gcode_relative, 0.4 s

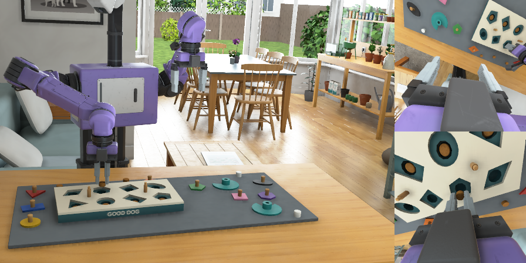R 543 -213 80, 0 0 -100, -34 -94 0, 19. L 531 94 366, 0 0 -100, 0 -100 0, 94. Base. Camera 1970 -671 658, -84 47 -26, 48 88 5

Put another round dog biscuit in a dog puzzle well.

T1 G91 G1 X1.4 Y-1.4 Z-4.9 A0.0 B0.1 C0.5 S16.1
